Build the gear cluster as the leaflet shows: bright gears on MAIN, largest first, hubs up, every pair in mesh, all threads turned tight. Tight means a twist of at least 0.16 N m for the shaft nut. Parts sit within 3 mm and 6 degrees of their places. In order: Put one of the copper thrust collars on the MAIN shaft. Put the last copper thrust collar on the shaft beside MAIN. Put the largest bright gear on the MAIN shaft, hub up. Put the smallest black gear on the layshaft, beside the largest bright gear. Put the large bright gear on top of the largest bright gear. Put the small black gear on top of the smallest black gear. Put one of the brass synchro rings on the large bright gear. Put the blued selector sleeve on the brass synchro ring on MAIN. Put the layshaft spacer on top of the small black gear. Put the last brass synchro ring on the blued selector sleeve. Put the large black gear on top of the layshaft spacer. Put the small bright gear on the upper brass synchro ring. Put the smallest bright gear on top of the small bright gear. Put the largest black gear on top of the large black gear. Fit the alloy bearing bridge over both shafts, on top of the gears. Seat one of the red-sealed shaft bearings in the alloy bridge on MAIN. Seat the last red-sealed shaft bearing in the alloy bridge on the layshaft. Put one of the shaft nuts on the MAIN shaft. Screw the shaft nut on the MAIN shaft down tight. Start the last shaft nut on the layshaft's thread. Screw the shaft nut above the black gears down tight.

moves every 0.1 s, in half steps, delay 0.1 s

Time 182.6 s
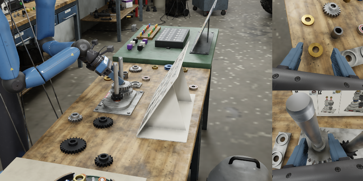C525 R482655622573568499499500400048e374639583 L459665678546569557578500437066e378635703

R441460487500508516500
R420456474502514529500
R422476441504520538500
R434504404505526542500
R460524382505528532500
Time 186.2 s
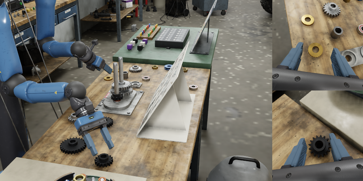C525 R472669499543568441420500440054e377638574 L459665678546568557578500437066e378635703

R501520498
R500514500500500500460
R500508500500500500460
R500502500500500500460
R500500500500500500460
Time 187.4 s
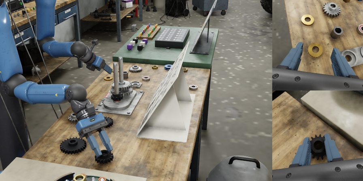C525 R472669500546568443422500438033e377638574 L459665678546568557578500437066e378635703

R507428602500480500500
R509428609500480500500
R509428609500482500500
R509426609500484500500
R510428611500484500500
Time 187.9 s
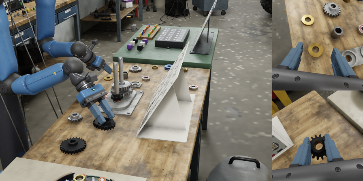C525 R474650527555568452434500425033e371639578 L459665678546568557578500438066e378635703

R510428613500484500500
R508428614500484500500
R508430614499484498500
R509434616501482498500
R509436618502482499500
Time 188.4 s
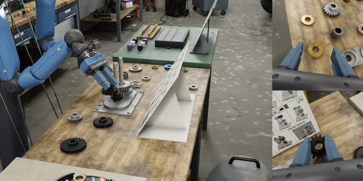C525 R476631557561568460446499416033e376638580 L459665678546568557578500438066e378635703

R508442620500480500500
R505448623500478500500
R502466622500476500500
R502482613500476500500
R499498587500482500500
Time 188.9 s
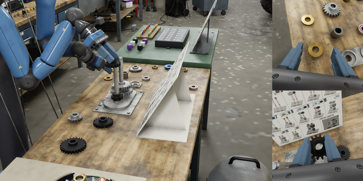C525 R478617590568568473463500407033e388636587 L459665678546568557578500438066e378635703

R497506559502488499500
R498506530502492499500
hold
hold
hold
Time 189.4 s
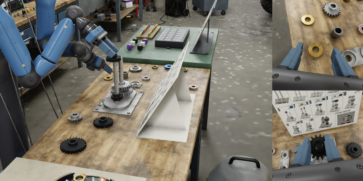C525 R478618604570568481474500404033e388636590 L459665678546568557578500437066e378635703

hold
hold
R500496500
hold
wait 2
R505502503 L506510509
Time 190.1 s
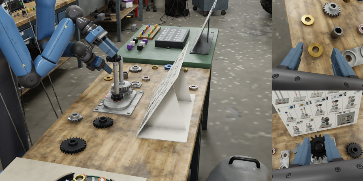C525 R478618603570568481474500404033e388636590 L459665678546568557578500437066e378635703

R509508504 L513522517
R507512502 L514532521
R502514499 L514534519
R498516499 L508530514
R498516499 L504524507
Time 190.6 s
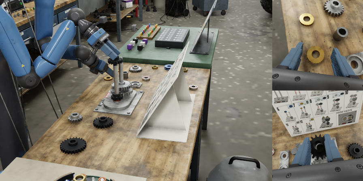C525 R479621604570568481473500404033e387636589 L462672682546569557578500438066e376635702

R498518501 L501520504
R499524502 L501516502500500500460
R499528502 L500508500500500500460
R498532501 L500500500500500500460
R498542501
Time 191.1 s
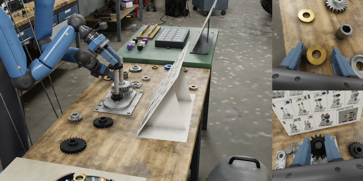C525 R479628604571568481473500404033e383637587 L463677683546568557578500438060e375635701

R497550503 L500500500500500500460
R497558503 L500500500500500500490
R499564502 L500500500500500500490
R499564502 L500500500500500500490
R499558502
